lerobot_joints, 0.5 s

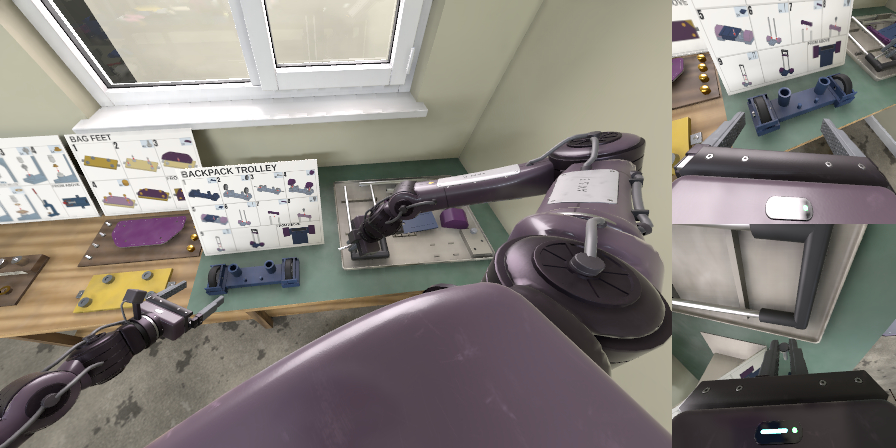R joints 75 77 -112 118 -34 -20 42, 414 -268 75, 33 20 -92, -92 27 -28, 13. L joints 32 75 -70 115 -12 -1 -123, 465 173 126, 51 -61 -60, -77 -64 0, 110. Torso joints 759. Base. Head -30 54. Camera 118 -37 711, 51 -29 -81, -50 -87 0
{"right_j1.pos": 75.4, "right_j2.pos": 77.1, "right_j3.pos": -112.2, "right_j4.pos": 117.9, "right_j5.pos": -33.7, "right_j6.pos": -19.5, "right_j7.pos": 41.9, "right_grip.pos": 12, "left_j1.pos": 32.0, "left_j2.pos": 75.2, "left_j3.pos": -70.0, "left_j4.pos": 115.0, "left_j5.pos": -11.6, "left_j6.pos": -1.4, "left_j7.pos": -122.7, "left_grip.pos": 100, "t1.pos": 759.3, "forward.pos": 0.0, "left.pos": 0.0, "turn_left.pos": 0.0, "pan.pos": -30.1, "tilt.pos": 54.1}

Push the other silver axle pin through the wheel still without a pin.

{"right_j1.pos": 67.0, "right_j2.pos": 65.1, "right_j3.pos": -113.2, "right_j4.pos": 117.3, "right_j5.pos": -12.9, "right_j6.pos": -21.3, "right_j7.pos": 46.3, "right_grip.pos": 0, "left_j1.pos": 32.0, "left_j2.pos": 75.3, "left_j3.pos": -70.0, "left_j4.pos": 115.1, "left_j5.pos": -11.6, "left_j6.pos": -1.4, "left_j7.pos": -122.6, "left_grip.pos": 100, "t1.pos": 758.8, "forward.pos": 0.0, "left.pos": 0.0, "turn_left.pos": 0.0, "pan.pos": -30.0, "tilt.pos": 54.1}
